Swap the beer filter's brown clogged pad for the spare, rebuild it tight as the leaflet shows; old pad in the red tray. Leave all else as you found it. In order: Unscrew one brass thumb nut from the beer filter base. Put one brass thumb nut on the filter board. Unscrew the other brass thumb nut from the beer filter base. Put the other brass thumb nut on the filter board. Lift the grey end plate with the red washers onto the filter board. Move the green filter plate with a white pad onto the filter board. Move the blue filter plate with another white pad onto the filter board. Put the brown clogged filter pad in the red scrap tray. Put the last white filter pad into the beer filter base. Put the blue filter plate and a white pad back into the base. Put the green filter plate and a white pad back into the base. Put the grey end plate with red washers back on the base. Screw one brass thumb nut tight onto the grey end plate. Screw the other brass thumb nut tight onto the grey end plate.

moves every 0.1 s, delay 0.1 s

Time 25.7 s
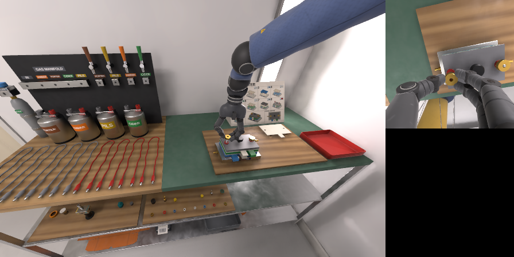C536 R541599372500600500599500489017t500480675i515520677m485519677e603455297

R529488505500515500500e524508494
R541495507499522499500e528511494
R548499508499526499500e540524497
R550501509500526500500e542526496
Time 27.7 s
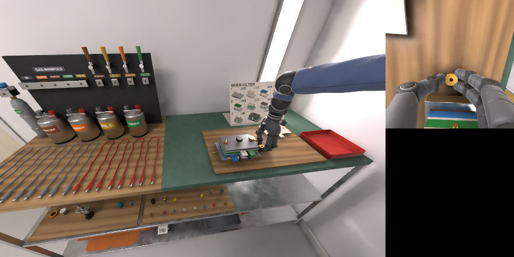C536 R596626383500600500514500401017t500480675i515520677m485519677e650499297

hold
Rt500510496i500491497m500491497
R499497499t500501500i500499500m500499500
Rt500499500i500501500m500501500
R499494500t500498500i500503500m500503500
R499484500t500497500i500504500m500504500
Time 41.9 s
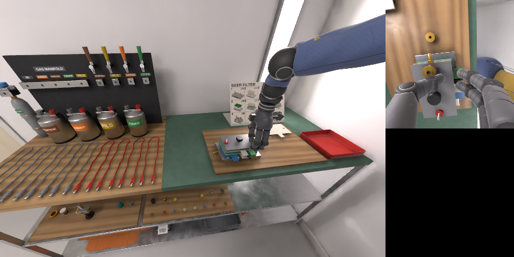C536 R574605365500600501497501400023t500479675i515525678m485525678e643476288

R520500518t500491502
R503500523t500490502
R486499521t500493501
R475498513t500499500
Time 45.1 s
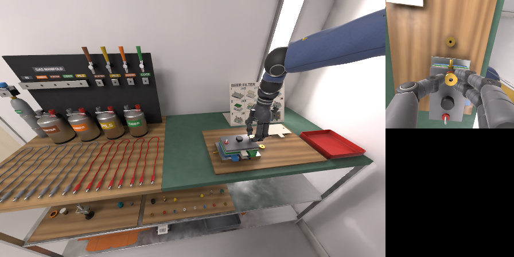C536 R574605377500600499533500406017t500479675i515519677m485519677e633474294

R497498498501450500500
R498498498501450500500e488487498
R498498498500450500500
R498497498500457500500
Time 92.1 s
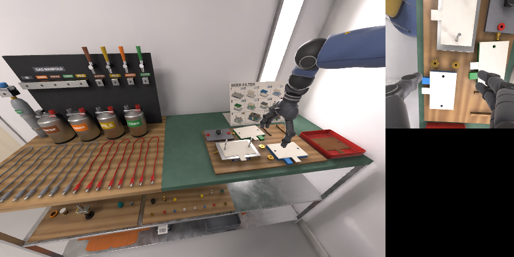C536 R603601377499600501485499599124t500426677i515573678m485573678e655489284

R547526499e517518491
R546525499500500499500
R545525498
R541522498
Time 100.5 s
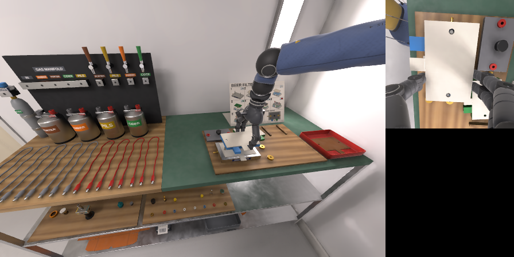C536 R566608376498600499487500599098t500437677i515558678m485558678e639487301

R498523499e504516508
R499517499
R499510499
R499504499
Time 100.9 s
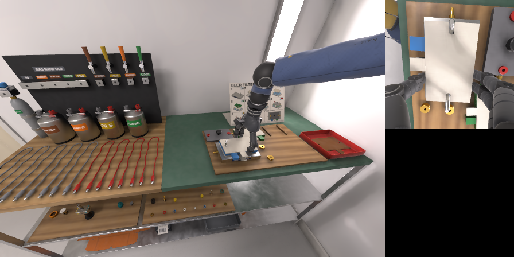C536 R566617376498600499487500599098t500438677i515558678m485558678e639492303

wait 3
Rt500517500i500487500m500487500
Rt500506500i500496500m500496500
R498497499t500499500i500501500m500501500
R498494499t500498500i500502500m500502500
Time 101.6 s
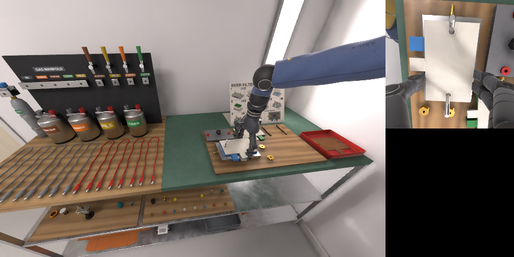C536 R566619376498600500487500599099t500437677i515558678m485558678e640493304

R498483500t500497500i500503500m500503500
R499471500t500496500i500504500m500504500
R500458502t500490500i500512500m500512500e495479489
R502454507500499500500i500511500m500511500e491476489
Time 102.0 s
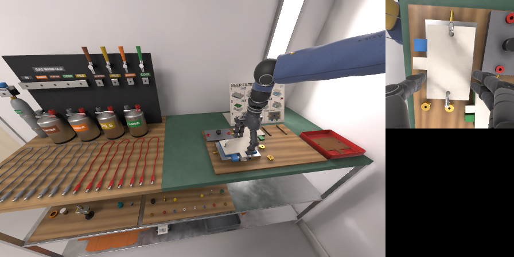C536 R566610376498600500487500599108t500432677i515563678m485563678e639487300

R509465523500497499500t500495500m500508500e487484499
R516483539499496499500e483496512
R520495549500496499500e480503520
R520499551501496499500e479505522
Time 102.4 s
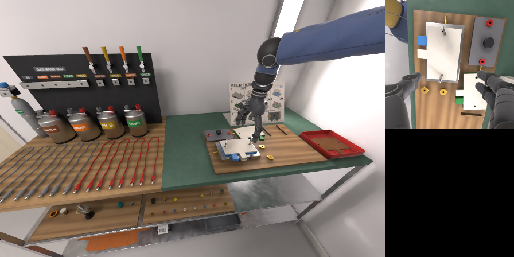C536 R571598389498600499482501598124t500426677i515572678m485573678e632483303

R520499548501495499500e478506522
R518501546501495499500e478509524
R515515538502496498500e483516524
R511530527e491523522
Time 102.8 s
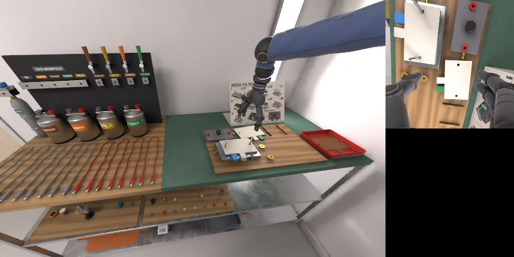C536 R579599409499600499476501597124t500426677i515572678m485573678e623486312

R506542514501499499500i500501500e499528518
R502545504
R498536499
R498523498
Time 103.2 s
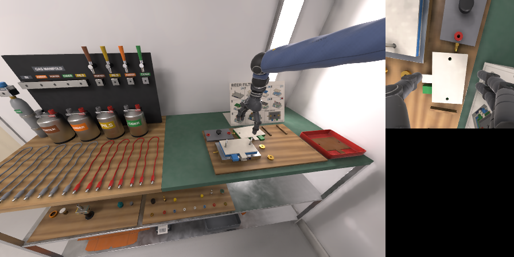C536 R582617415500600499474501597125t500425677i515573678m485573678e624496318

R498510499
hold
hold
hold
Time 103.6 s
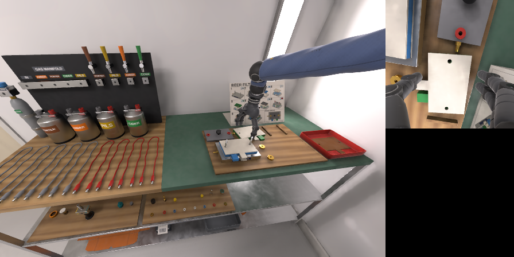C536 R582621415500600500474500597125t500425677i515573678m485573678e625498319

hold
R499499499
hold
R499499499
hold
R499499499
hold
R499500499t500505500i500497500m500496500
R499505498i500496500m500495500
R500511498i500496500
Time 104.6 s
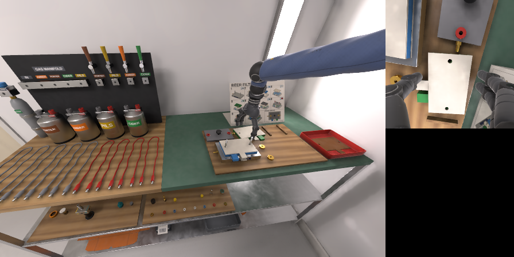C536 R582621414500600500474500597123t500426677i515572678m485572678e625498319

R500512498t500502500i500496500m500495500
R499509499t500502500i500496500m500495500e499506504
Rt500502500i500496500m500495500
Rt500503500i500495500m500495500
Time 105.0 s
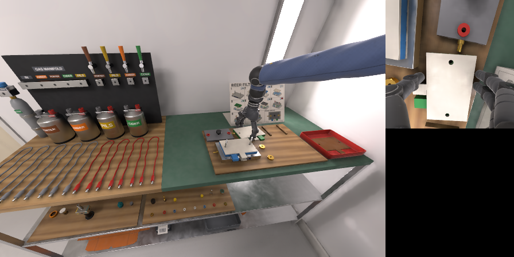C536 R582626414500600500474500597113t500431677i515567678m485566678e626501319

Rt500503500m500494500
R499500499t500504500i500495500
Ri500495500m500494500
Rt500503500i500495500m500494500
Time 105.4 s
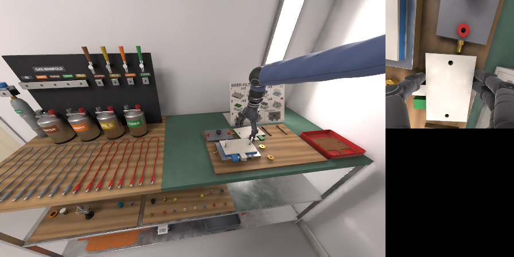C536 R582626414500600500474500597107t500434677i515565678m485563678e626501319

Rt500498500i500494500
Ri500494500m500494500
Ri500494501m500493501
Ri500494501m500498501
hold
Ri500495500
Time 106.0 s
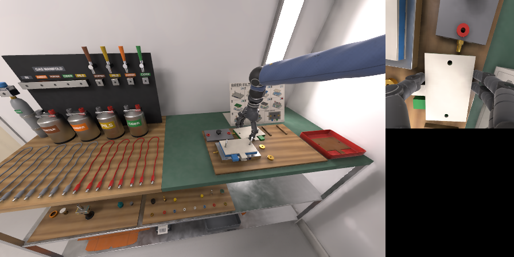C536 R582626414500600501474499597104t500433677i515559678m485560678e626501319

Rt500507500i500497500m500496500
Rt500515500i500491500m500490500
Rt500522500i500485500m500484500
Rt500522499i500483499m500482499
Rt500522499i500481499m500480499
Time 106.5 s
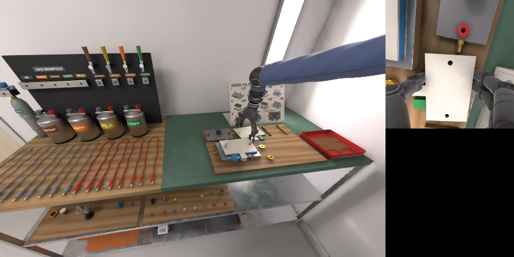C536 R582626414500600501474499597098t500438677i515559678m485559678e626501319

hold
hold
R499486498
R499470498
R499454500e492478493
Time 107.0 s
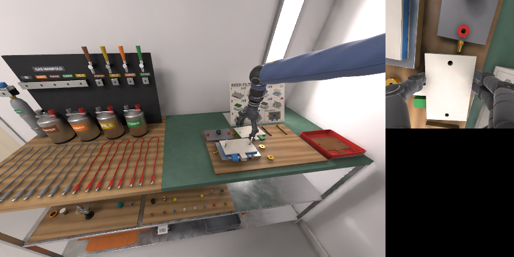C536 R582623414500600500474500597098t500438677i515558678m485558678e626500318

R497446498e489473491
R493445493500501499500e491473489
R488452486e495476488
R479471473499502500500e502484488
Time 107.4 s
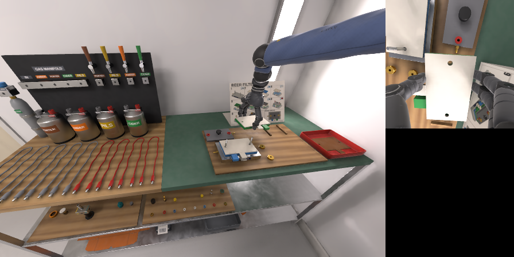C536 R580600411500600501475499597098t500438677i515558678m485558678e624485311

R470489463499503500500e508491488
R466498457500504500500e510496489
R464498456500504500500e509497491
R464498456499504500500e507498493
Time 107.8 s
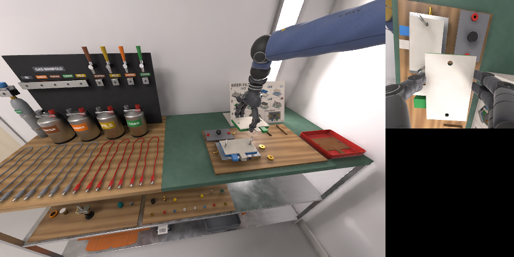C536 R567597394500600501480499598098t500438677i515558678m485558678e628482305

R464498457499503500500e505498495
R466499459499503500500e504499496
R470499463499503500500e502499497
R480504475e502503501
